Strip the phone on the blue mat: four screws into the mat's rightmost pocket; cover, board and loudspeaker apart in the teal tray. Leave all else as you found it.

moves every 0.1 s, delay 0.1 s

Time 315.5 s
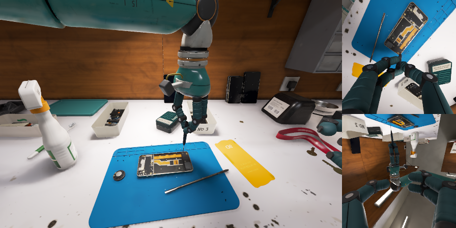C528 R553528287413500549451500413033t500474630i512525631m488524631e620518186 L510545321500600501431500572000t500509645i512493647m488503643e440481292 E499529

L501501503500468500500
L501502502500468500500
L500502502500469500500
L499501502500469500500
L500501503500469500500
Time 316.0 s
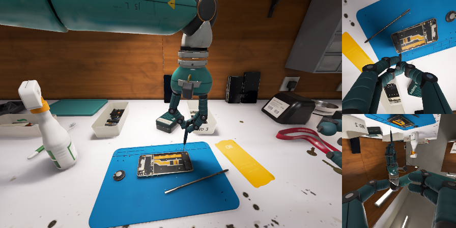C528 R553528287413500549451500413033t500474630i512525631m488524631e620518186 L510545322500600501402500521000t500509645i512493647m488503643e441483291 E499529

L500502503500470500500
L500502501501481500500
L499501500501493500500
hold
hold
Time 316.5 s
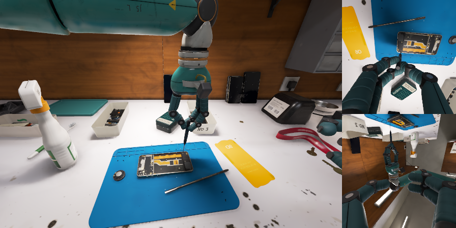C528 R553528287413500549451500413033t500474630i512525631m488524631e620518186 L510545322500600501401500486000t500509645i512493647m488503643e442484291 E499529

hold
L500497500
L500493500500504500500
L500493499500524500500
L500497498499545500500
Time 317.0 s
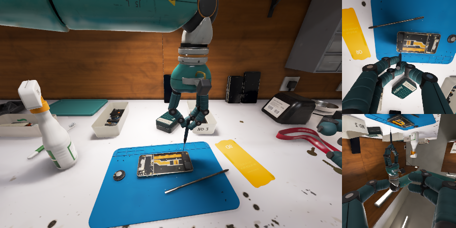C528 R553528287413500549451500413033t500474630i512525631m488524631e620518186 L510543322500600501400500493000t500509645i512493647m488503643e441483291 E499529

L500500497499554500500
L500500496500556500500
L499500496500556500500
L498500497499556500500
L497500498499556500500
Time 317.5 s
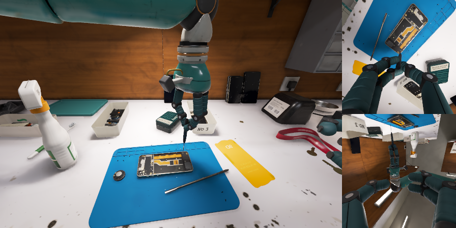C528 R553528287413500549451500413033t500474630i512525631m488524631e620518186 L510543320501600500441500581000t500509645i512493647m488503643e440480292 E499529

L496500498500556500500
L496500498500556500500
L497500499500556501500
L497500500500556501500
L496500501500557500500
